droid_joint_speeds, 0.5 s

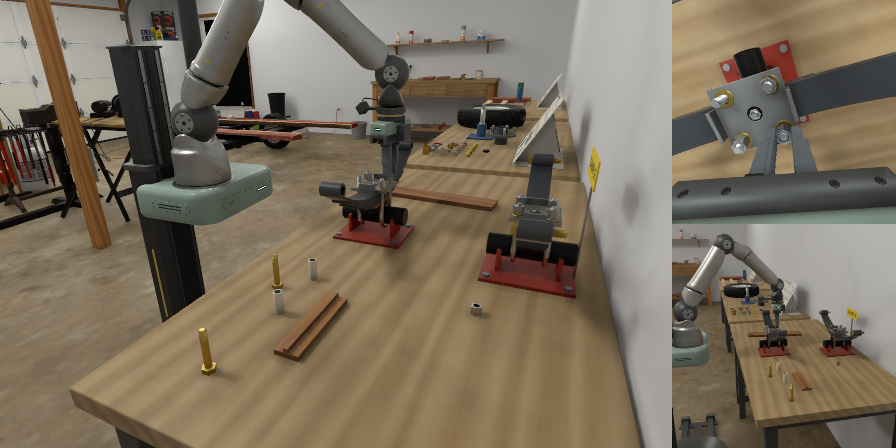R joints -13 28 0 105 0 48 27, 527 114 960, -1 0 -100, 23 97 0, 16. Torso joints 534. Base. Camera 829 -833 1216, -40 84 -37, 91 42 -3

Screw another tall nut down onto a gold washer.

[-0.37, 0.02, -0.48, 0.02, 0.32, 0.00, 1.81, 1.00, 0.000, 0.000, 0.000, 0.000]
